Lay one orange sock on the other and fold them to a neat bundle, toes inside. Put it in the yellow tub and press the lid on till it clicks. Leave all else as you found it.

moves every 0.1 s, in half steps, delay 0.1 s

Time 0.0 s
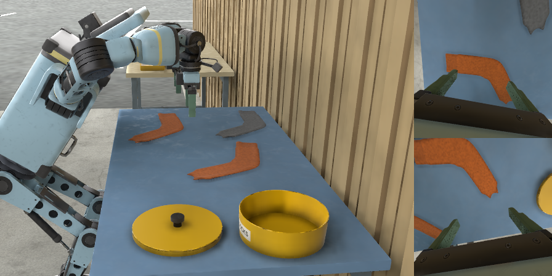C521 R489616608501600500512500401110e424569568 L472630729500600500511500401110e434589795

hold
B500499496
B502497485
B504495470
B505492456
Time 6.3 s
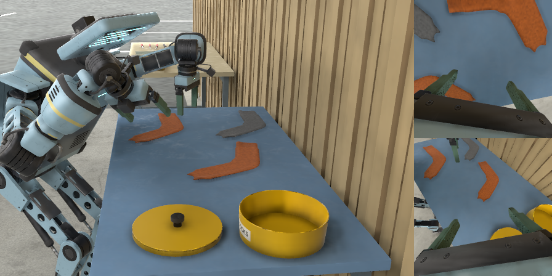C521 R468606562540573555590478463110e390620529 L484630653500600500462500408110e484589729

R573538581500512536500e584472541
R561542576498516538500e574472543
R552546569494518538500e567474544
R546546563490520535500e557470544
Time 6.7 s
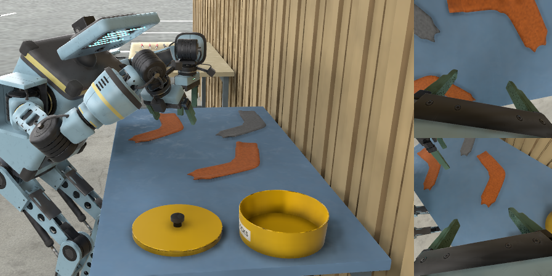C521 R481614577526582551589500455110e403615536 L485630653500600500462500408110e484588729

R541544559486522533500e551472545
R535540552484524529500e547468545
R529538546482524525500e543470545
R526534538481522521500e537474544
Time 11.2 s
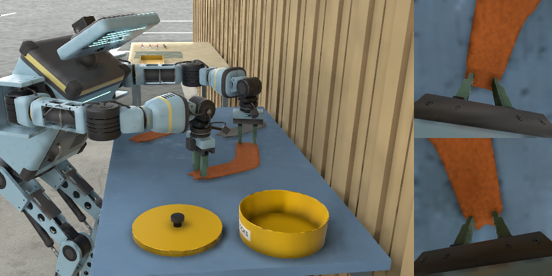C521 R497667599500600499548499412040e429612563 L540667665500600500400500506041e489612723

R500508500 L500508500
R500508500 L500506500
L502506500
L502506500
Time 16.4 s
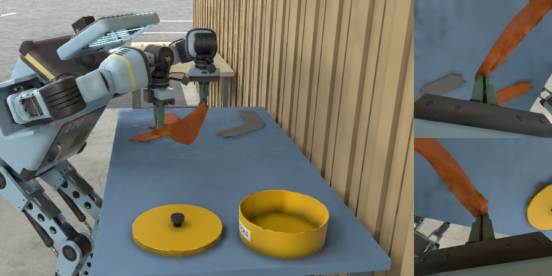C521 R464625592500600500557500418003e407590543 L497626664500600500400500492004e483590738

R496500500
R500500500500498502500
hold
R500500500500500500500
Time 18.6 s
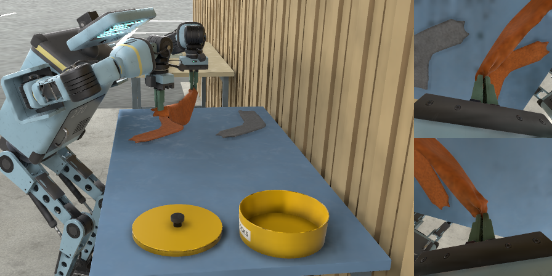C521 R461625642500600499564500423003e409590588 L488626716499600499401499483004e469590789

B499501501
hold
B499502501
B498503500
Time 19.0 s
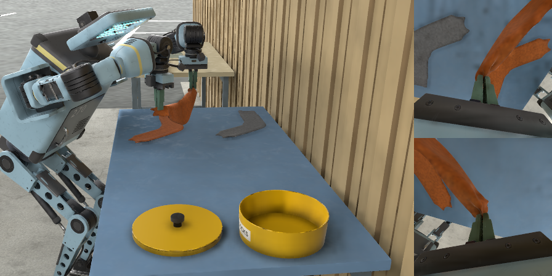C521 R461625643500600500564500423003e409590590 L488626718499600500402499483004e469590791

B498504501
B498505501
B497505502
B496505502
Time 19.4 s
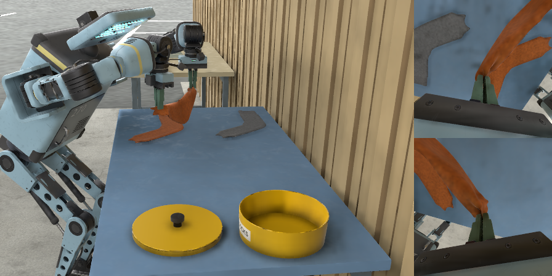C521 R461625645500600500564500423003e409590592 L487626720499600500402499483004e468590793

B496506502
B496507502
B496507502
B495508502
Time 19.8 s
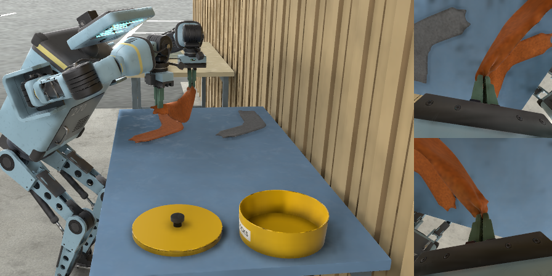C521 R460625649500600500565500424003e409590596 L486626724499600500402499482004e467590798

B495508502
B495508503
B495509503
B494509503
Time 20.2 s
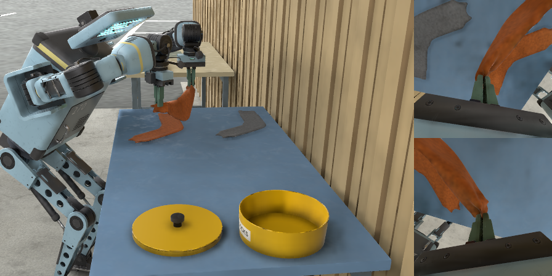C521 R460625654500600500565500424003e409590600 L485626729499600500402499481004e465590801

B494509503
B494509503
B495509503
B495509503
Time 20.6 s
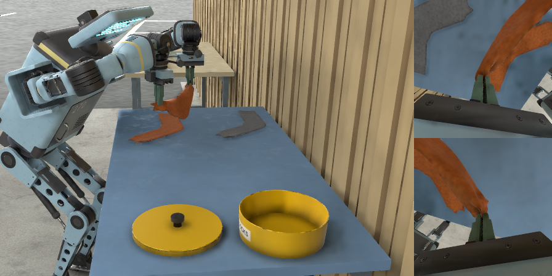C521 R459625659500600500566500425003e408590605 L484626735499600500402499480004e463590807

B495509502
B494509502
B494509503
B495508503
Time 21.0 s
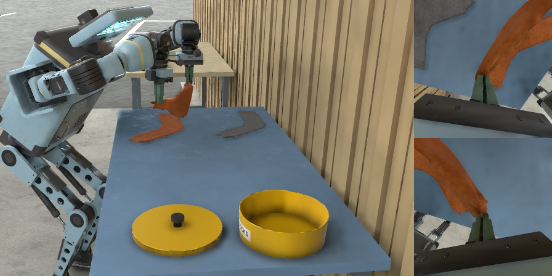C521 R459625665500600500566500425003e408590611 L483626741499600500402499479004e461590814

B496508502
B496507502
B496507502
B496506502
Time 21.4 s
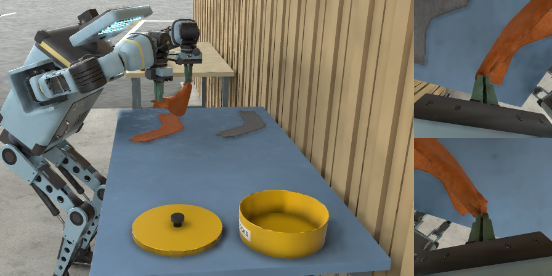C521 R458625669500600500567500426003e408590614 L482626745499600500402499479004e460590817

B496505502
B497505502
B497504501
B498503501
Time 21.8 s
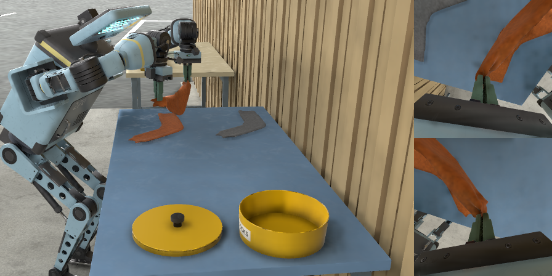C521 R458625673500600500567500426003e408590618 L481626749499600500402499478004e458590821

B498503501
hold
hold
hold
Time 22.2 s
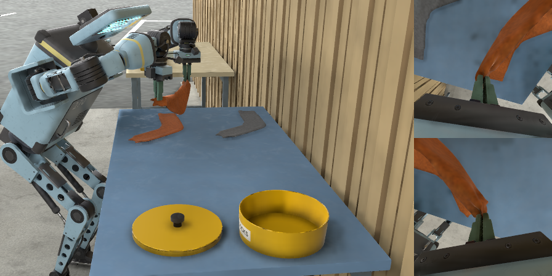C521 R457625674500600500567500426003e408590619 L480626750499600500402499478004e458590822

hold
hold
hold
hold
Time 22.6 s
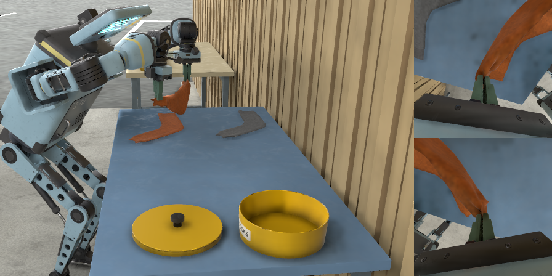C521 R457625674500600500567500426003e408590618 L480626750499600500402499478004e458590822

hold
hold
hold
hold
hold
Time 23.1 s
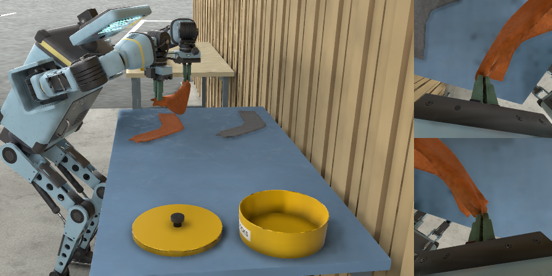C521 R457625674500600500567500426003e408590619 L480626750499600500402499478004e458590822

hold
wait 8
R496542504 L494542502
R491584509 L486586505
R487600511500498500500 L481600509
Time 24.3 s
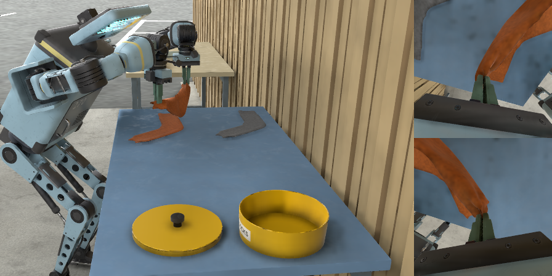C521 R457631675500600500568500426003e408592618 L479632750499600500402499478004e458592823

R483590511e499538486 L479590509500500498500e499536522
R473574512e495530488 L469574510e497526522
R463556514e493524488 L461556512e495522524
R459548514e491520487 L459548512e497522520
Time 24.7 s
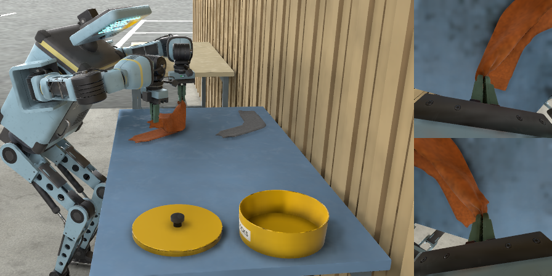C521 R452649677500600500568500427003e408601615 L474650752500600500402500478004e458600828

R457546513 L457546513e495518518
R455546513 L457546513
R457544511 L457544513
R463536512 L463538512
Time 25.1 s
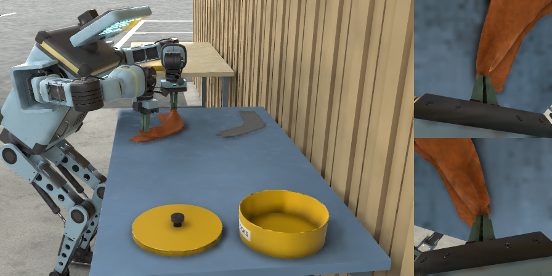C521 R443660680500600500568500427003e406606613 L464661755500600500402500478004e457605832

R469532510 L469532508
R478522507502500500500e494502496 L480520505
R486512503502500498510e492500494 L488512503498500500510
R494504502504500494506 L492506504494500500506
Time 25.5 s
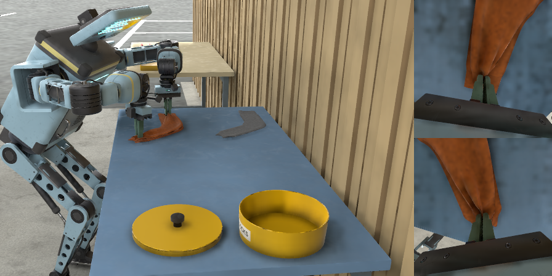C521 R437666682501600501568500427009e405608611 L458667757500600499402500478011e456607835

R498500502506500492507 L496502502490500497505
R500496502508500493500 L500496500488500497500
R500496500509500491509 L500496500488500497509
R500496500511500489500 L500496500484500497500
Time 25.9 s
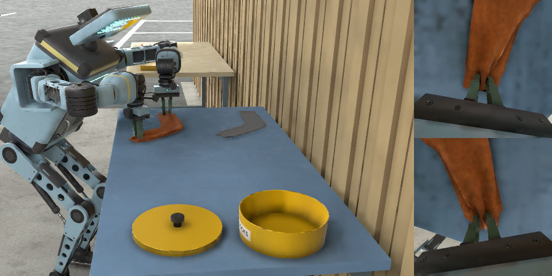C521 R436666682506600505568500426022e403609609 L458667757502600492402500478023e454608838

R500496500515500485508 L500496500478500495508
R500496500519500481500 L500496500474500494500
R500496500521500477508 L500496500472500494508
R500496500521500477500 L500496500470500492500
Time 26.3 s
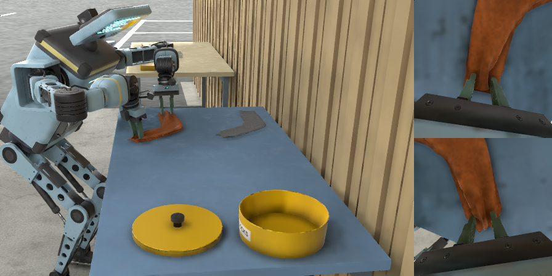C521 R436665682518597517568500427039e395612604 L458666757505597476402500478039e449611846

R500496500521500477508 L500496500468500492508
R500494500521500477500 L500494500468500494500
R500494500521500477504 L500494500470500492504
R500496500517500481500 L500496500476500495500
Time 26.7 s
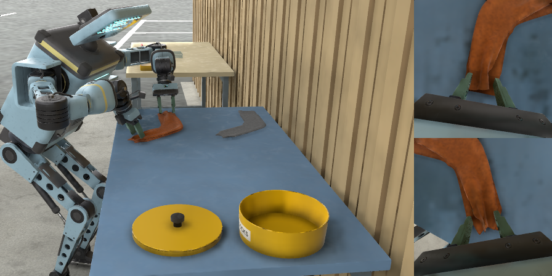C521 R436664682536587534568500427052e379617596 L458664757511587452402500478052e436615860

R500496500511500487500 L500496502482500497500
hold
R500500500502500498500 L500500500
L500502498500500500500
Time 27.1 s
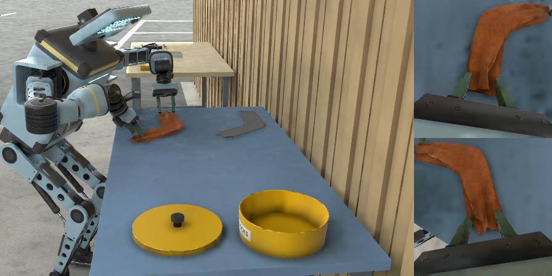C521 R436663682542583538568499427052e375618594 L458664758512583445402500478052e432616863

hold
L500500500
L502500500
R502508498 L506508492
R502514496 L511516487
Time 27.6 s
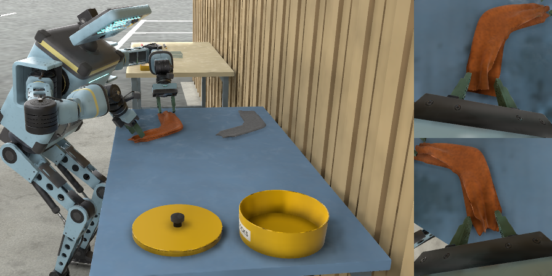C521 R436663682542582538568500427052e375618594 L458664757512583445402500478052e432616863

R502514496 L509514489
R500508498 L502508496
R498504500 L500506500
R500504500 L500506500
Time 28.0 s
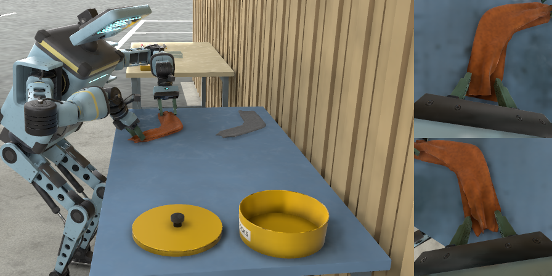C521 R437665682542582538568500427052e374620594 L459667755512583445402500478052e435617861

R500506500 L500506500
R500506500500500500490 L500506502500500500490
R502504502500500500490 L500506500500500500490
R502504502500500502490 L500506498500500502490
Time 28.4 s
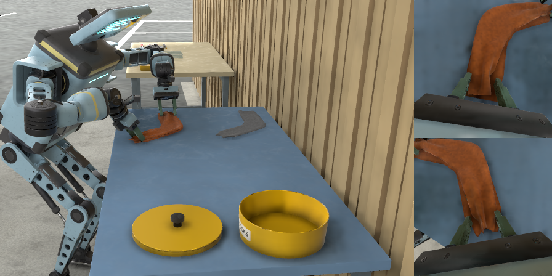C521 R437666682542582538568500427045e374620594 L459667755513582445402501478051e434617861

R502504502 L500506496502500502494
R502506502500500500493 L500506496502500502490
R504504502 L500506496500500502492
R502504502500500502492 L500506498500500502490
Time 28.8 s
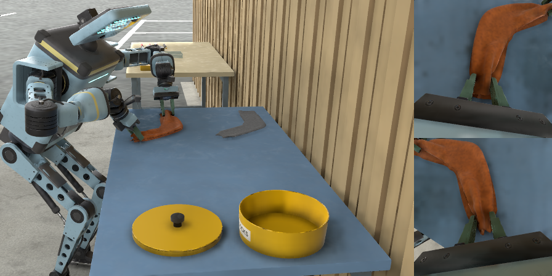C521 R437666682542582538568499427029e375620594 L460667755513582445402500478029e435617860

R504506504 L500506498
R504504504500500500492 L500506496502500500491
hold
R502506502500500502495 L498506496500500502495
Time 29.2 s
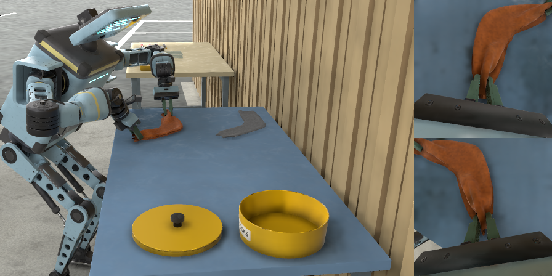C521 R438666683542582538568499427013e376620595 L460667754513582445403501478014e436618860

L498506496
R504506502 L500506496500500502495
R504504502 L500506496502500502495
R504504502 L500506496
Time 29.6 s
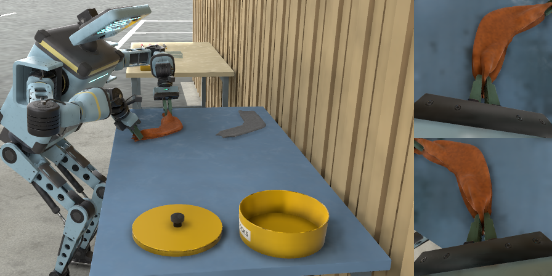C521 R438666683542582538568500427008e376620595 L460667754513582444403500477008e436618860

R504506502500500500500 L500506496
L500506496
hold
hold
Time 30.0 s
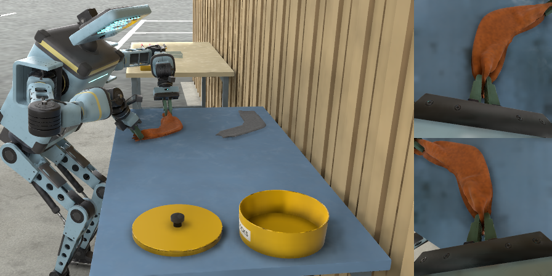C521 R438666683542582539568500427007e377621595 L460667753513583445403500477008e437618859

R502506502
hold
R502502500498500504500
R504488498489500511500
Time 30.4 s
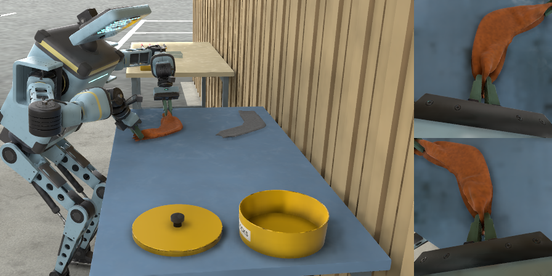C521 R438666684542582538568500427007e377621595 L460667753513583445403500477008e437618859

R510470499481500521500
R512462505476500525500
R513466511476498527500
R515472515476494525500
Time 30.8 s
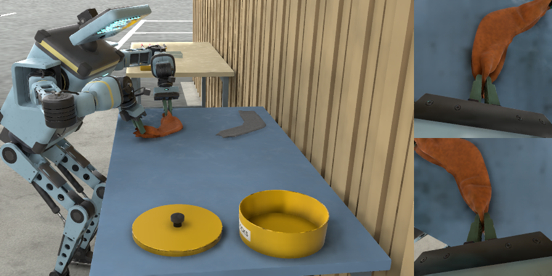C521 R440660684528592526568500427007e388615599 L460667753513583445403500477008e437618859

R519474517476490525500
R523476521476486525500
R527480524475480522500
R529486524473478520500e568468572
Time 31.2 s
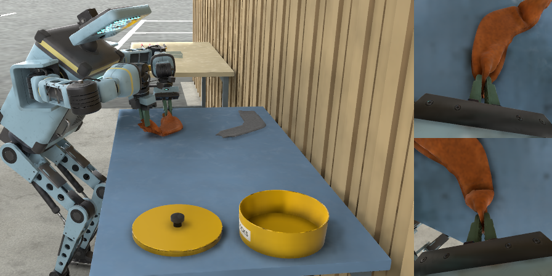C521 R445654689507599508576500435007e408606615 L460667753513583445403500477008e437618859

R528490526473476520500e563470578
R530494528473476518500e559474584
R530498528473476518500
R528502530471476516500e545478591
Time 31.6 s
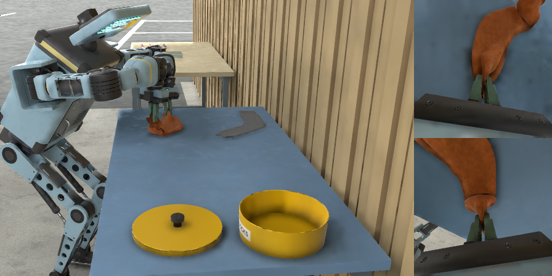C521 R451653694494599490585500447007e418601628 L460667753513583445403500477008e437618859

R524508532471476514500e538464597
R518512533469480514500e530456602
R514516533469484512500e524462606
R512518531469488512500e517470607
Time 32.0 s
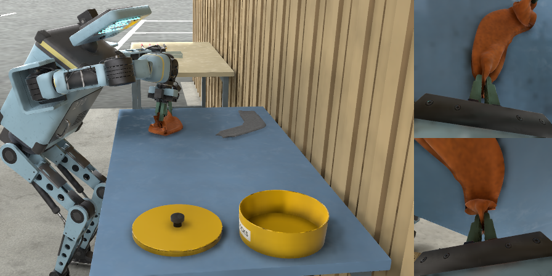C521 R456655702485592463593501463007e428592655 L460667753513582445403500477008e437618859

R510522527469492512500e512488599
R509524523475496509500e511508583
R507526518482498505505
R505518512
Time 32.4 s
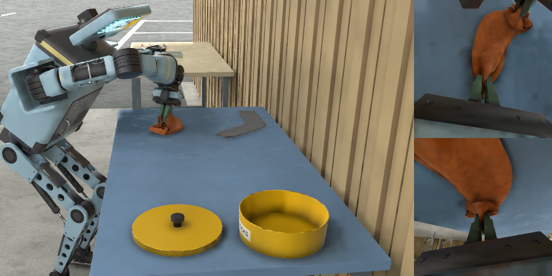C521 R457660707480583447594501466007e430592670 L460667753513582445403500477008e437618859

R505508510498500500503e504518508
R507500514506500498500
R509496523512500495500
R512490531518500493500
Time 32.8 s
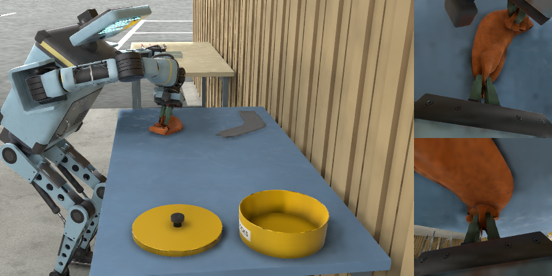C521 R458661710481583448594501467014e431596674 L460667753513582445403500477008e437618859

R514486537525500491504
R514476537529500490500
R512464533529500490500
R507444516531500490500e487466451
